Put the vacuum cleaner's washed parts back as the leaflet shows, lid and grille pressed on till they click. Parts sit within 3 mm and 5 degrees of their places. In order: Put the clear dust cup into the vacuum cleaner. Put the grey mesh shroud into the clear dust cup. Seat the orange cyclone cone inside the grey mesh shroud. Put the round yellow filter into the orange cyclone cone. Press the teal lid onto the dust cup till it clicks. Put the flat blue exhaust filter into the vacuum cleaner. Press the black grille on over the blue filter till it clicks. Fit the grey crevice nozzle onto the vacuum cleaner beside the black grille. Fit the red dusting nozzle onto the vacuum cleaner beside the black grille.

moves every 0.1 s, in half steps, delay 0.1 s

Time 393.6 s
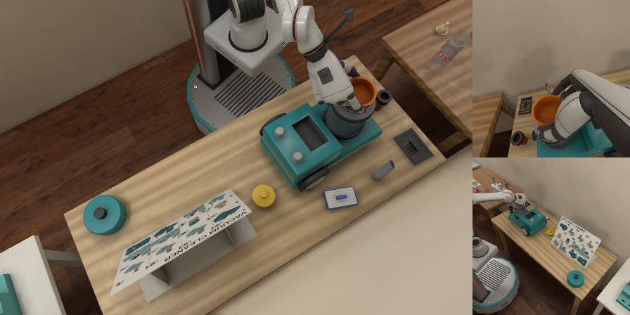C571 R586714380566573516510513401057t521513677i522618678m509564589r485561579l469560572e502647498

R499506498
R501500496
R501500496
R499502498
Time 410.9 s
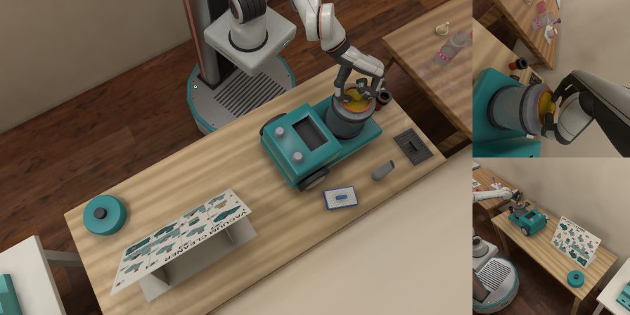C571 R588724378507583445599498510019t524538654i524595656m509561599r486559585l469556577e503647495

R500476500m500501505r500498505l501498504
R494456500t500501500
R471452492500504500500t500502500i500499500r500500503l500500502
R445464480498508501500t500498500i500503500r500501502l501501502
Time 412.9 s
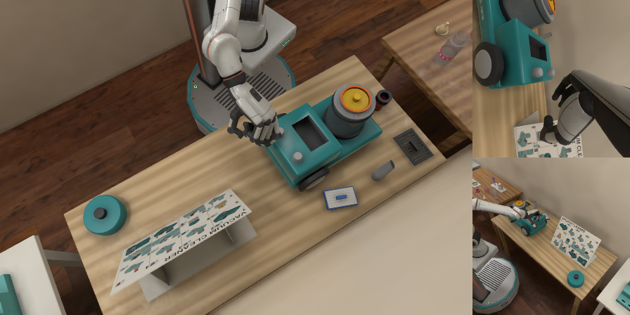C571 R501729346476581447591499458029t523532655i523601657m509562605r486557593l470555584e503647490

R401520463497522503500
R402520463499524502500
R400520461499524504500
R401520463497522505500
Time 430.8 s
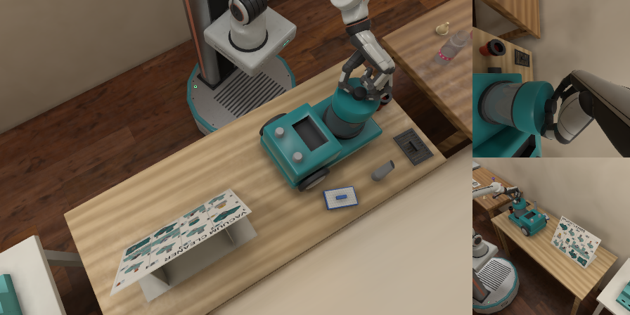C571 R586717377473577442591500459021t524538654i524595656m509564589r486560580l469559573e499647497

Rt499494500i499507500m500499508r500499502l501497504
Rt499496500i499504500m500497510r500498508l501498507
Rm500499510r499499506l500499505
R500496500m500500507r499499504l500499503
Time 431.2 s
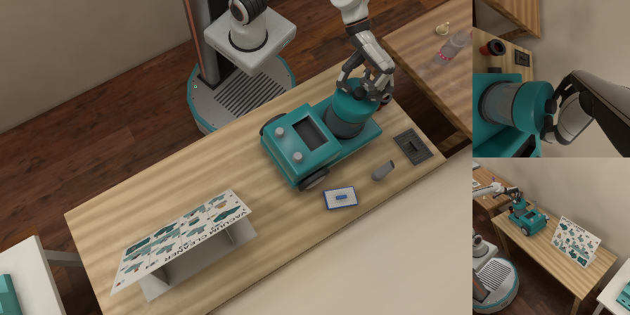C571 R586717377473577442591500459028t523532654i523601656m509561598r486558586l470556578e499647497

R501478502m500501505r500500503l500500502
R499460502r500500503l501500502
R498450501r500500503l501500502
R498454501r500500503l501500502
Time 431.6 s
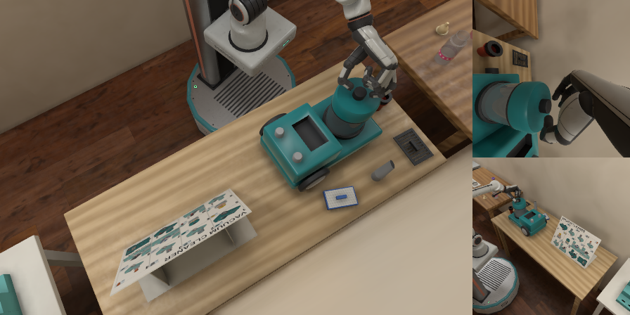C571 R586711377473577442591500459028t523532654i523601656m509562605r486557590l469556581e499647498

R500472500500500500500m500500501r500500503l500500502
Rr500500503l500500502
hold
hold
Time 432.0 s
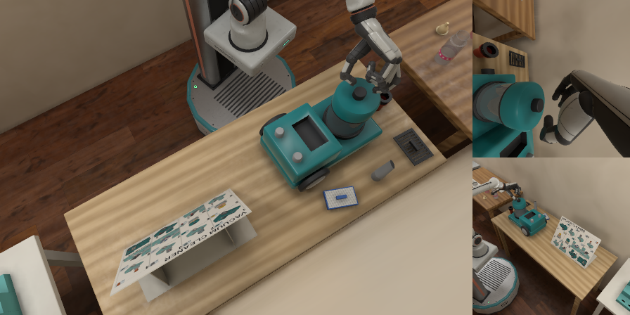C571 R586706377474577442591500459028t523532654i523601656m509562606r486557594l469556584e498647498

hold
Rt501497505i499505507l501500500
Rt500485517i497520519
Rt502467521i498536519
Rt500461513i500533510
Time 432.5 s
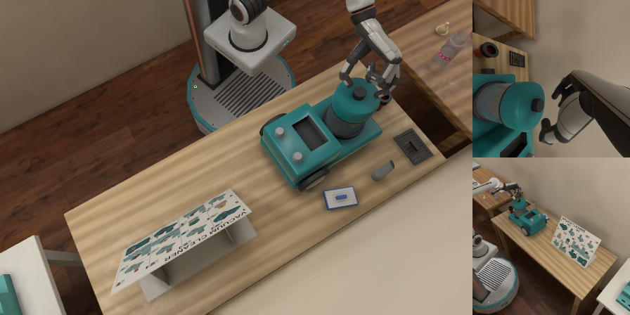C571 R586706377473577441591500459048t524521668i521617672m509562606r486557594l470556584e498647498

Rt498471503i501523501
Rt497486499
hold
hold
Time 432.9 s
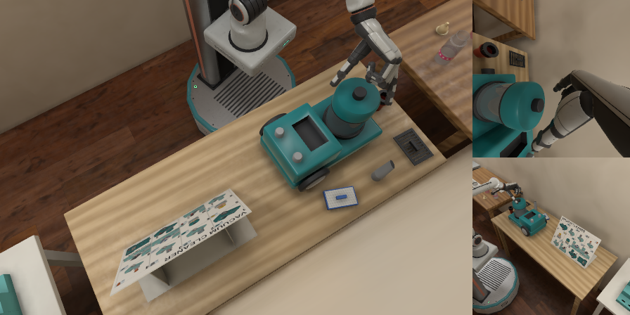C571 R586706377473577441591500459099t522485675i521648676m509562606r486557594l470556584e498647498

hold
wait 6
R497496490502502499500t500506501i500493502
R497494476502504499500t500512501i500486502
R496496464503506497500t500515501i500483502
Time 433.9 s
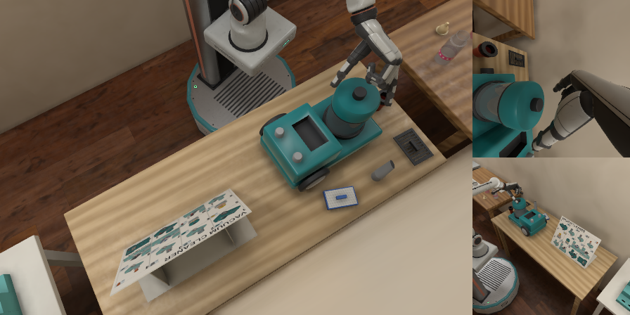C571 R586706375473577443591501458088t522492676i521640678m509562606r486557594l470556584e500647497

R498500455507510496500t499513500i500488500
R497504445509514493500t499512500i500489500
R497506437509516493500t500513500i500490500
R495508431509516493500t500512500i500489500
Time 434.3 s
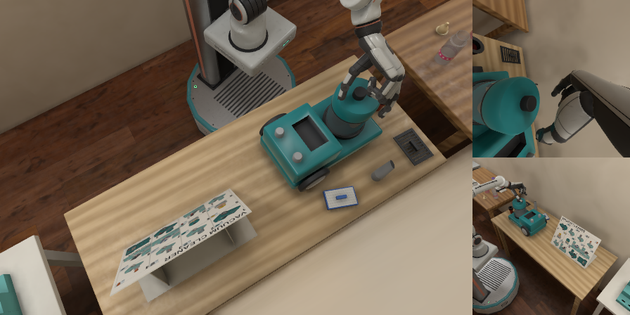C571 R586707365471581450587500450065t521507677i521624678m509562606r486557594l470556584e505647491

R494510427510518491500t500511500i500489500
R495514431509520489500t500510500i500489500
R494516435509520489500t500510500i500488500
R495518437509518489500t500509500i500487500
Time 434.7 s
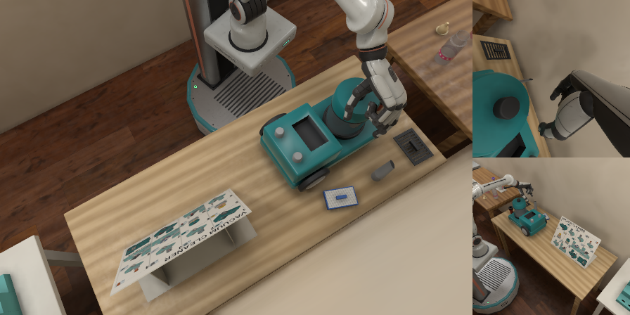C571 R585710351470587462579500438043t521521677i521610678m509562606r486557594l470556584e514649478

R494520440509518489500t500509500i500487500
R494522441507520490500t500510500i500487500
R494524441507520490500t500510500i500492500
R493526446507518488500t500511500i500493500
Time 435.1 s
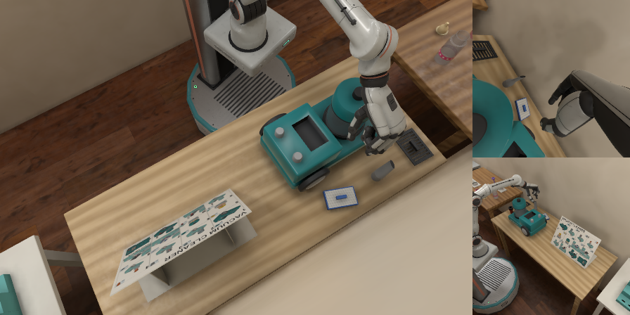C571 R584716337472592474568500427023t521534677i522593679m509562606r486557594l470556584e520653465

R494526448505518488500t500506500i500498500
R494530450505520488500t501507498i502488497m500500498r500500498l500500499
R495536454506520486500t500501500i500498500m499500500r500499500l500499500
R495540458506518486500t500502499i500497499r500499500
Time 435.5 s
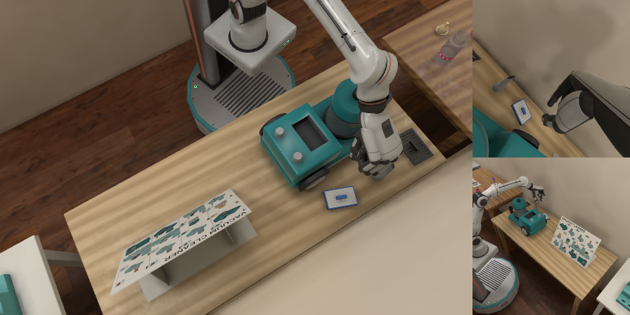C571 R584723326478596484557499418008t522544676i523584677m509562605r486557593l470556584e525659454

R494542462505518486500t501515496i502487495m500500498r500500498l500500498
R495548466505520486500t500500501i500503500m500500501r500501500l500501500
R494554471505520486500t500501500i500501500m500499500r500501500
R496558478503518487500t501510497i501492497m500500497r500501497l501501498
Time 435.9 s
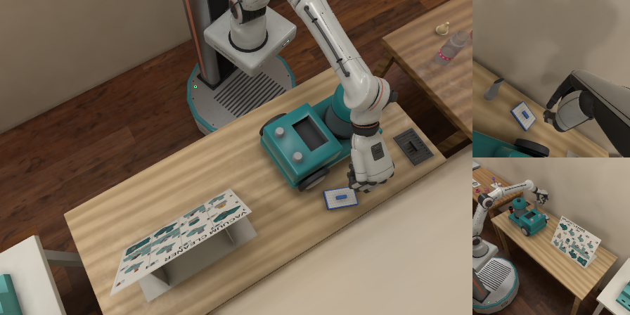C571 R583735318487599493542499409004t522547676i523582676m509562605r486557593l469556584e527665443

R495560483502520485500t500498501i499505502m500500501r500500501l501500501
R494564487502520485500t499494502m500500502
R493564491502518485500
R497560497501516487500
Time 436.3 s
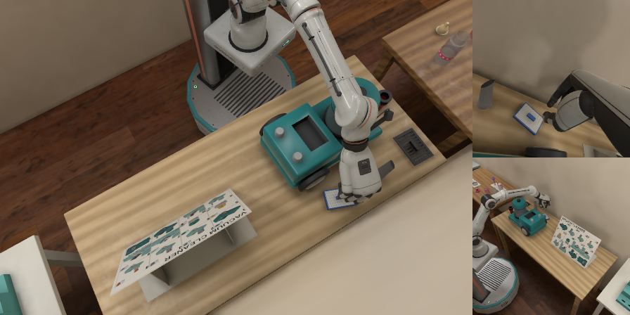C571 R583748314496600496530498405006t521547676i522586678m509562606r486557594l470556585e527667440

R498556501501514489500
R497548503502512491500
R496544501500510492500
R498536501498508494500
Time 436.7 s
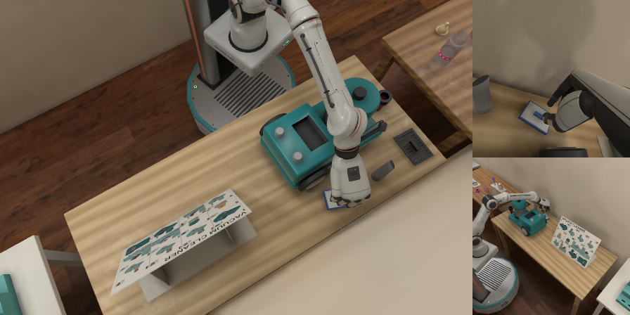C571 R583760314504600498520497402007t521546676i522587678m509562606r486557594l470556585e527669439

R499532502501508496500
R499520502
R499516502499502498500
R498506501
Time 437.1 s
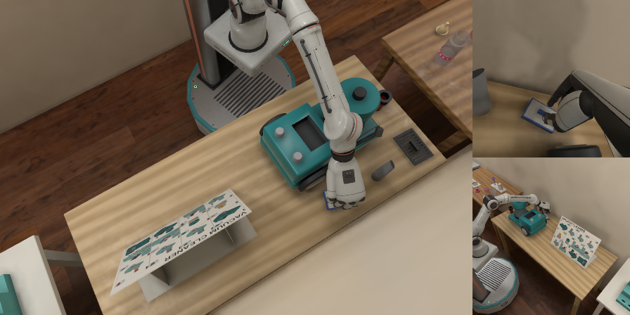C571 R583767314507600498515497401007t521546676i522587678m509562606r486557594l470556585e528670437

hold
hold
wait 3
R501496504
hold
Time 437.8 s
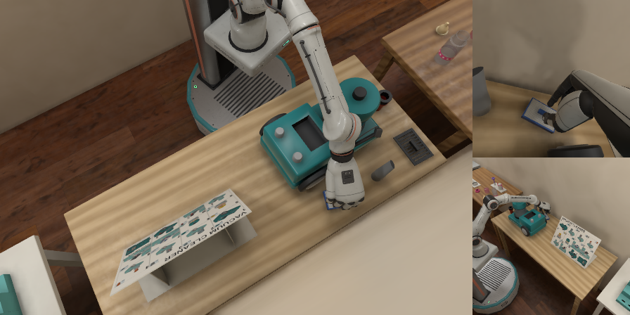C571 R582767314507600498515497401007t521546676i522587678m509562606r486557594l470556585e528670437

hold
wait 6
R498510501
R498522501
R498530501
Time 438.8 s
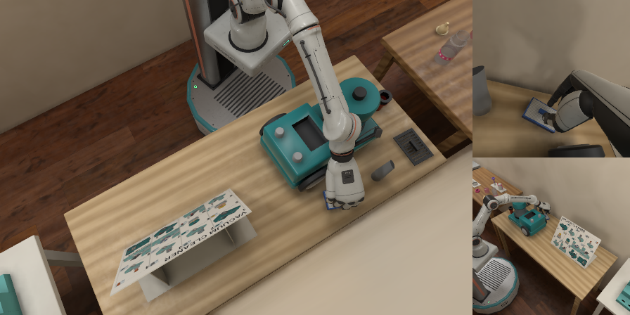C571 R583769314507600498515497401007t521546676i522587678m509562606r486557594l470556585e528670437

R501526502
R501522502
R501516502
R499510502
